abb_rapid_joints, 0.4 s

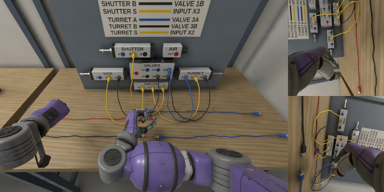R joints 64 9 -86 105 -41 -115 21, 457 -26 111, 47 -79 -39, 88 42 21, 9, tips 15 29 124, 16 64 125, 6 44 74, -10 41 66. L joints 53 79 -59 136 -8 -65 31, 464 336 140, 49 65 -58, -82 56 -8, 9, tips 15 -29 124, 15 -65 125, 6 -43 74, -10 -40 66. Torso joints 441. Base. Head 0 45. Camera 164 0 528, 71 0 -70, 0 -100 0
T_ROB_R: MoveAbsJ [64.5,8.7,-86.4,105.2,-40.7,-115.1,21.3], vmax, fine, tool0;
T_ROB_R: g_MoveTo 9.5;
T_ROB_R: Set_thumb [15.4,29.5,124.5];
T_ROB_R: Set_index [15.7,64.0,125.4];
T_ROB_R: Set_middle [5.8,43.9,74.3];
T_ROB_R: Set_ring [-10.2,40.6,65.7];
T_ROB_L: MoveAbsJ [53.1,79.3,-59.3,135.7,-7.8,-64.8,30.9], vmax, fine, tool0;
T_ROB_L: g_MoveTo 9.4;
T_ROB_L: Set_thumb [15.5,-29.5,124.3];
T_ROB_L: Set_index [15.1,-64.6,125.3];
T_ROB_L: Set_middle [6.3,-43.1,73.8];
T_ROB_L: Set_ring [-9.8,-40.4,66.1];
Set_torso [440.9];
Set_base [0.0,0.0,0.0];
Set_head [0.0,44.7];

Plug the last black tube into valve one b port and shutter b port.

T_ROB_R: MoveAbsJ [55.8,-4.6,-74.9,91.3,-49.6,-115.1,15.6], vmax, fine, tool0;
T_ROB_R: g_MoveTo 9.1;
T_ROB_R: Set_thumb [16.1,29.7,124.5];
T_ROB_R: Set_index [15.2,63.6,125.7];
T_ROB_R: Set_middle [5.7,44.0,74.4];
T_ROB_R: Set_ring [-10.2,40.6,65.8];
T_ROB_L: MoveAbsJ [50.0,88.4,-60.0,127.7,-9.0,-58.3,41.7], vmax, fine, tool0;
T_ROB_L: g_MoveTo 8.9;
T_ROB_L: Set_thumb [15.9,-29.0,124.3];
T_ROB_L: Set_index [14.9,-64.1,125.2];
T_ROB_L: Set_middle [6.2,-43.3,73.9];
T_ROB_L: Set_ring [-9.9,-40.4,66.1];
Set_base [0.1,0.0,0.0];
